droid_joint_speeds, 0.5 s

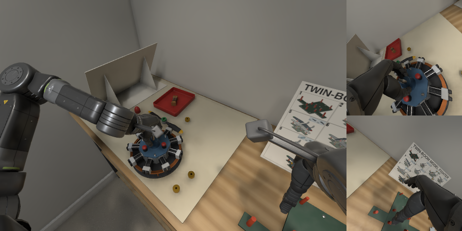R joints 114 49 -67 103 -103 98 -131, 528 -231 1074, 0 0 -100, 100 0 0, 96, tips 15 -12 123, 21 106 124, 4 106 125, -13 107 122, -28 104 102. L joints 134 41 -110 122 76 -85 99, 479 160 951, 0 2 -100, -94 -33 -1, 28, tips 15 -24 124, 24 -67 125, 6 -68 125, -10 -43 56, -22 -42 51. Torso joints 179. Base. Camera 282 -162 1398, 51 53 -68, 67 -74 -8

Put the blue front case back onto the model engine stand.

[0.00, 0.00, 0.00, 0.00, 0.00, 0.00, 0.00, 0.00, 0.000, 0.000, 0.000, 0.000, 0.000, 0.000, 0.000, 0.000, 0.000, 0.000, 0.000, 0.000, 0.000, 0.000, 0.000, -0.01, 0.00, 0.00, 0.00, -0.01, 0.00, 0.01, 0.57, -0.006, 0.070, 0.019, 0.005, -0.049, 0.010, 0.001, -0.043, 0.011, 0.000, 0.002, 0.002, -0.001, 0.002, 0.002, 0.000, 0.000, 0.000, 0.000]
